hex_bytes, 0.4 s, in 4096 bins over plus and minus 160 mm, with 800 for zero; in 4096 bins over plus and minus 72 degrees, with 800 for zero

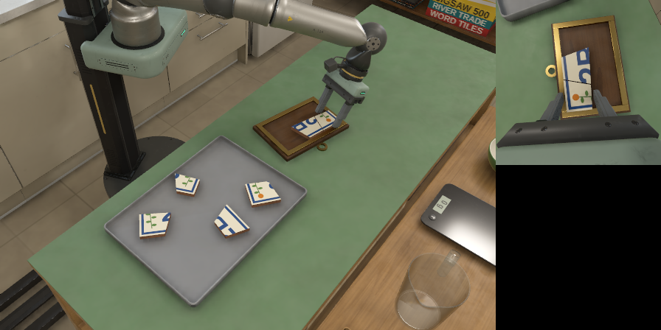R 231 828 912, -34 92 -22, -56 0 83, 58. Camera 864, 2 75 66, 100 -2 0

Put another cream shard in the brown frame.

9E97846DD8BD6AE85A4DD
